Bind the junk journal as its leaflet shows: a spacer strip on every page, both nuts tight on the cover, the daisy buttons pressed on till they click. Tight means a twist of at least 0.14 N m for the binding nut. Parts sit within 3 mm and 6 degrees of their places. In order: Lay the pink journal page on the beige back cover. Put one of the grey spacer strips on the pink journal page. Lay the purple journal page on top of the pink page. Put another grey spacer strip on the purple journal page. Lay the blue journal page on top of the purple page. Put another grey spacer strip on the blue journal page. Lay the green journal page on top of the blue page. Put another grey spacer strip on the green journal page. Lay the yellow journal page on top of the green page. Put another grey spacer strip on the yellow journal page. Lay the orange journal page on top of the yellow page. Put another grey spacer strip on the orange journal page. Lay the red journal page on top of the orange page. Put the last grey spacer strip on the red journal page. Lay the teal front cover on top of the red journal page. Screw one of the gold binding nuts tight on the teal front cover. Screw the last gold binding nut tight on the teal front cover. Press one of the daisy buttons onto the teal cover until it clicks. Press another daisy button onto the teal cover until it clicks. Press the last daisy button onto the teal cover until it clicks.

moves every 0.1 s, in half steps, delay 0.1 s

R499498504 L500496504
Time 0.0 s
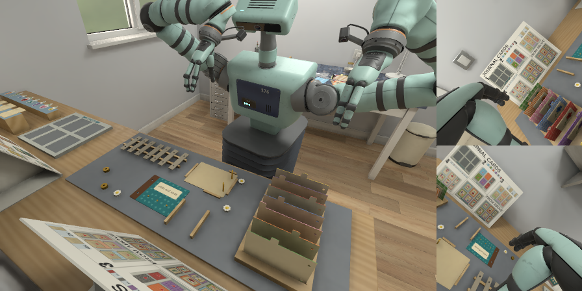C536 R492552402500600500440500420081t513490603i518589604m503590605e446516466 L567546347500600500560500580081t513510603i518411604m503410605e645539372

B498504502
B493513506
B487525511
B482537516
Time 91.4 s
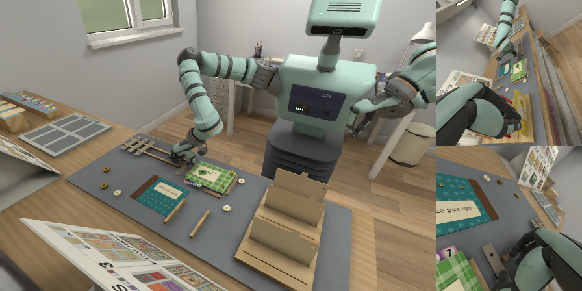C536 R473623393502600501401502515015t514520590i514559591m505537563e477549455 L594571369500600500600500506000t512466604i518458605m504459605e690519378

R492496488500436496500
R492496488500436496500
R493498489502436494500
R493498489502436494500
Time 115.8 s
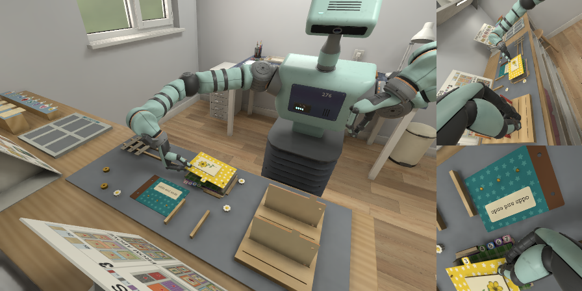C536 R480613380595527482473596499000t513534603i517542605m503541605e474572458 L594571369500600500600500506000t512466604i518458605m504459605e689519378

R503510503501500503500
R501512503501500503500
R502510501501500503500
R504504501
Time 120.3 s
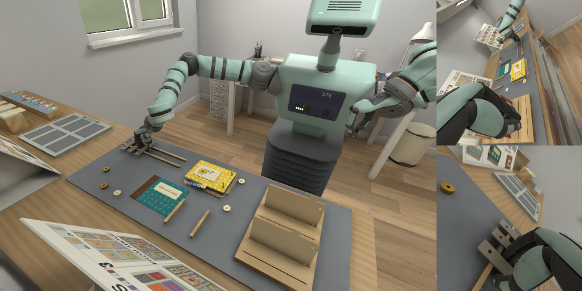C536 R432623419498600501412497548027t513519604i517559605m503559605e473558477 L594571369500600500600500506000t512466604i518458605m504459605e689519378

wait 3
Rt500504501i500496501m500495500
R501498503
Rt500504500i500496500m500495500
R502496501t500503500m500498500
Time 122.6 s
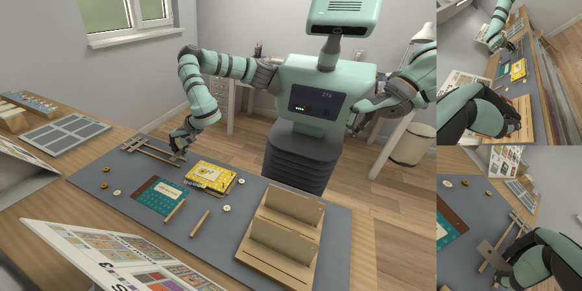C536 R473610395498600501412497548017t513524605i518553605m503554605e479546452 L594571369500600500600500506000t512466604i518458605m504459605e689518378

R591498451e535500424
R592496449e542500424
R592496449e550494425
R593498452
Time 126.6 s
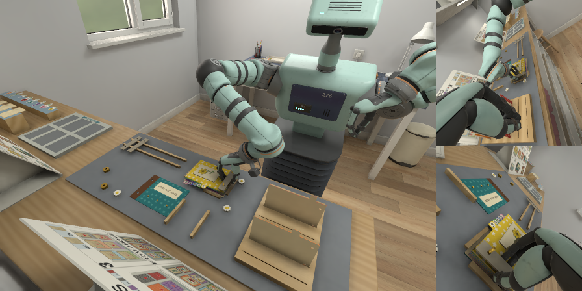C536 R512619373497600500412498547019t513523605i518554606m503554605e497550420 L594571369500600500600500506000t512466604i518458605m504459605e689519378

Rt500497500i500504500m500504500
Rt500497500i500506500m500504500
Ri500506500
Ri500505500
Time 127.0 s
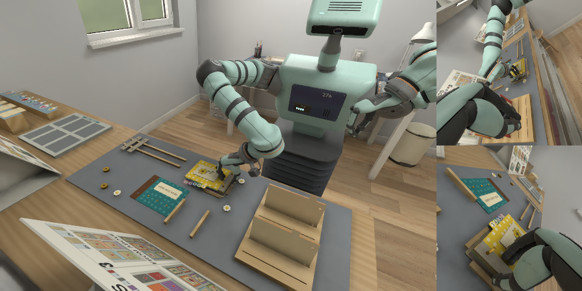C536 R512619373498600500412498547025t512520605i518557605m503558605e497550420 L594571369500600500600500506000t512466604i518458605m504459605e689519378

Ri500504500
R499486502498498499500m500501500
R499464504497496497500
R498450499492490493500i500499500
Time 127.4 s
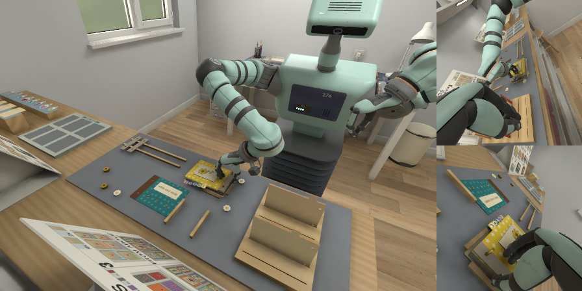C536 R512617373498600499411499546029t512519605i518562605m503559605e497549420 L594571369500600500600500506000t512466604i518458605m504459605e689519378

R497450492484484485500i500498500
R495460485479478481500i500497500
R493474480479476481500
R493480478480476480500
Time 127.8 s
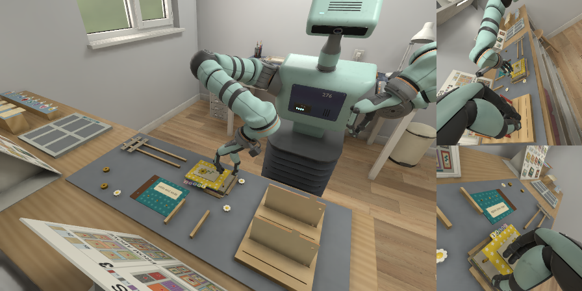C536 R511608370510599488407513533028t512519605i518560605m503560605e492545427 L594571369500600500600500506000t512466604i518458605m504459605e690519378

R493482478478476479500
R493484478478476479500
R493484478478476479500e469534535
R493484478477476481500
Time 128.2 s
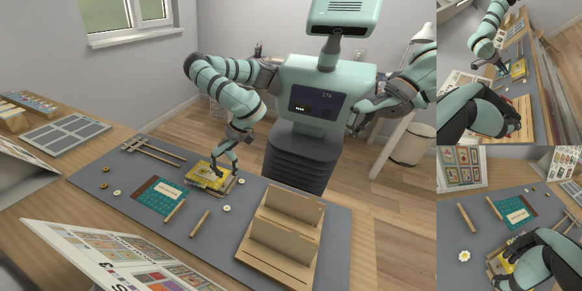C536 R510605364528593476406532512028t512519605i518559605m503560605e485548435 L594571369500600500600500506000t512466604i518458605m504459605e689519378

R493484478477478481500
R494484476478478479500
R496486477478476479500
R497488475475476480500
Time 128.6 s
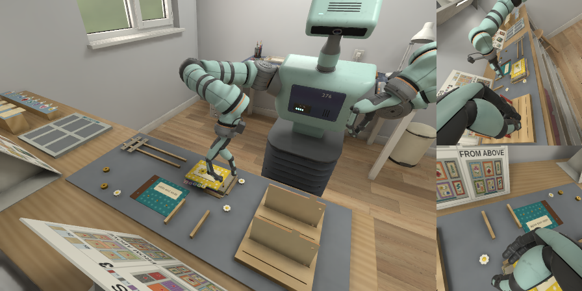C536 R509602358547583468412546489028t512519605i518559605m503560605e480555442 L594571369500600500600500506000t512466604i518458605m504459605e690519378

R497490473474476484500
R502492473473476487500
R507494471469478491500
R509498469468480494500
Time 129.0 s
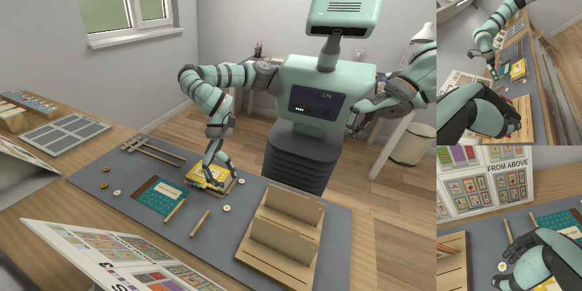C536 R510599352561570463421550464028t512519605i518559605m503560605e478561447 L594571369500600500600500506000t512466604i518458605m504459605e690519378

R514502469467480498500
R515504467466482500500
R515504467466482500500
R515504467467482498500
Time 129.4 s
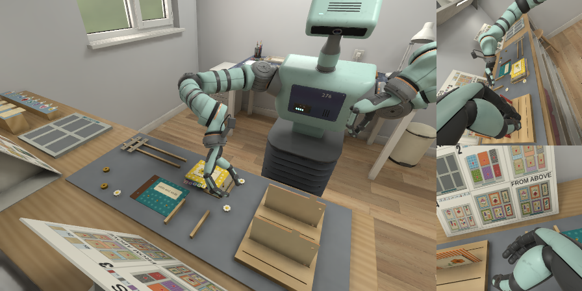C536 R512600344568560457429539442028t512519605i518559605m503560605e477569448 L594571369500600500600500506000t512466604i518458605m504459605e690519378

R515504467465482497500
R515504465464482499500
R515504465466482500500
R516504468466482500500
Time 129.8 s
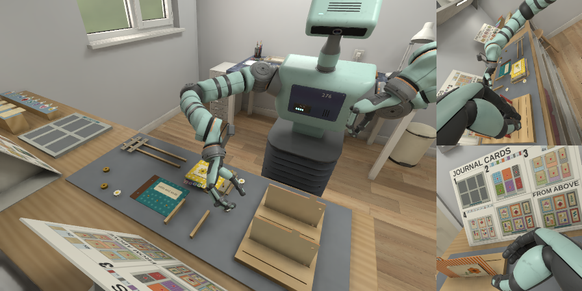C536 R515600336575548454439522424028t512519605i518559605m503560605e478579447 L594571369500600500600500506000t512466604i518458605m504459605e690519378

R516506468466482500500
R514504469468484499500
R512502475475488499500
R508500484483492500500
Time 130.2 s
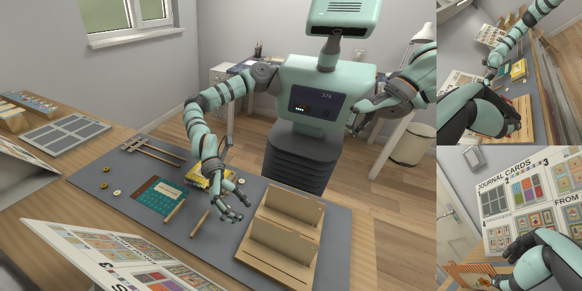C536 R518601328581537454450503414028t512519605i518559605m503560605e482588442 L594571369500600500600500506000t512466604i518458605m504459605e690519378

hold
hold
hold
hold
hold
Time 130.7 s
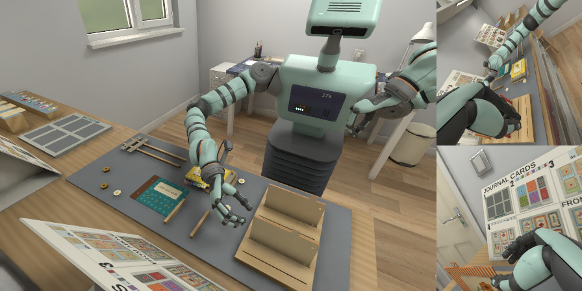C536 R519602327582535454452498412028t512519605i518559605m503560605e484592441 L594571369500600500600500506000t512466604i518458605m504459605e690519378

R504496501
hold
R503496503
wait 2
R514502497t500504499i500498500m500498500
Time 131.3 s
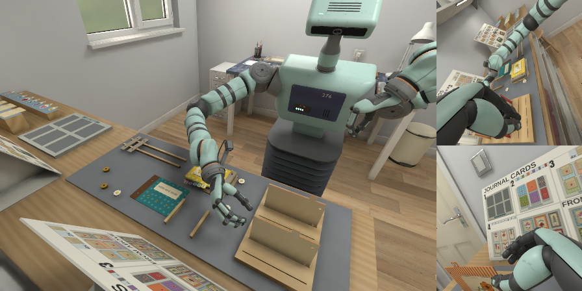C536 R519602327582535454452498412028t512519605i518559605m503560605e484592441 L594571369500600500600500506000t512466604i518458605m504459605e690519378

R526506488t500506499i500496500m500496500
R529508485m500496500
R526508487t500504500i500496500m500496500
R515504493501500498500i500496500m500496500
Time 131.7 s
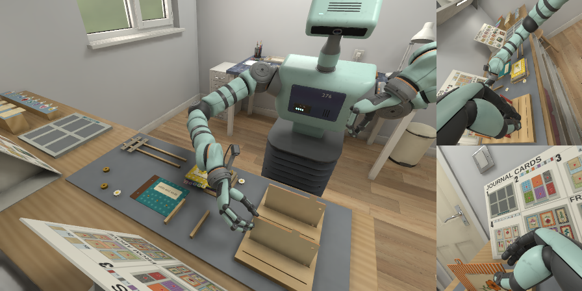C536 R524604324582534454452498412019t512524604i518555605m503556605e486593438 L594571369500600500600500506000t512466604i518458605m504459605e690519378

Rt500502500i500496500m500496500
Rt500503500i500496500m500496500
Rt500504500i500496500m500496500
Ri500496500m500496500
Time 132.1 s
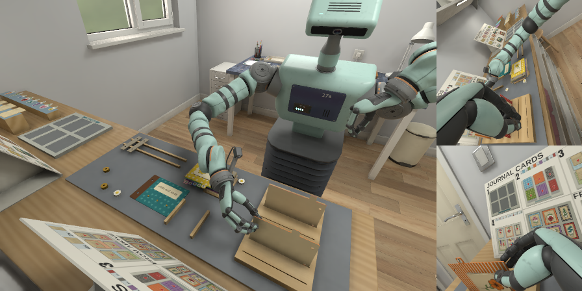C536 R525604323582534454452499412012t513527604i518551605m503551605e487593436 L594571369500600500600500506000t512466604i518458605m504459605e690519378

Rt500504500i500495500m500495500
Rt500504500i500495500m500495500
Rt500504500i500495500m500495500
Rt500504500i500495500m500495500
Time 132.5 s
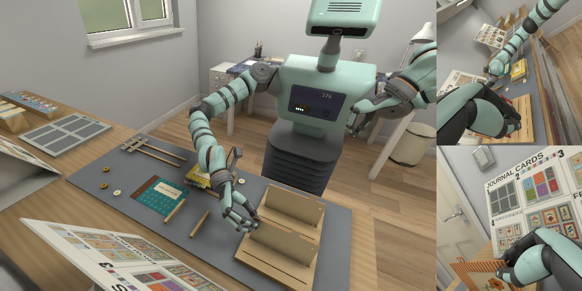C536 R525604323582534454452499412002t513531604i518545605m503546605e487593436 L594571369500600500600500506000t512466604i518458605m504459605e690519378

R503494503t500504500
R503478503t500506498i500495498m500498499
R499460504t502520491i499487493m501495496
R483446511503500499500t504531482i498480488m501490493
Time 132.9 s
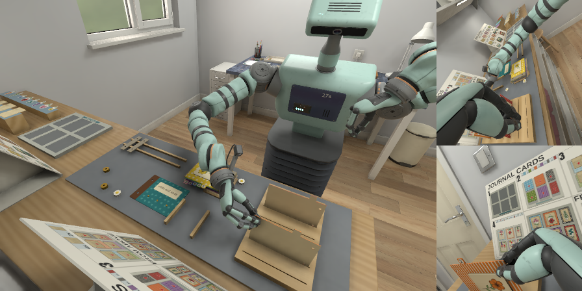C536 R525601323582534454452499412000t513533605i518542605m503543605e487592436 L594571369500600500600500506000t512466604i518458605m504459605e690519378

R464442521507500498500t505533479i498479487m501489493
R439452532512502496500t505532480i498478487
R419466540515502493500t505531481m500488494
R413472544515502493500i498477487
